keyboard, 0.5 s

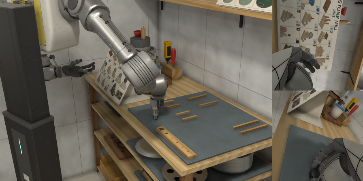R 72 695 1395, 0 100 0, 8 0 100, 19, tips 15 29 134, 26 65 136, 7 64 136, -11 44 71. L -280 490 1628, 77 -49 -40, -63 -52 -58, 73, tips 11 -6 134, 26 -95 135, 7 -96 136, -11 -44 71. Base. Camera 1520, -1 37 93, 100 3 0

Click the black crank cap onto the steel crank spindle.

R> d5 r27 w4 x19 thumb 4 38 -15 index -3 -20 -8 middle -1 -12 -8 ring 0 0 -5
